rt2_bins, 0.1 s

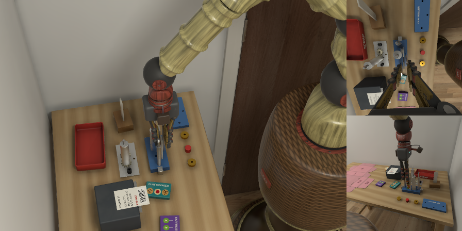R 482 -147 119, -1 0 -100, -99 14 1, 17. Camera 749 713 1359, -21 -59 -78, -95 32 0

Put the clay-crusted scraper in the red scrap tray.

0 128 128 128 128 128 128 255
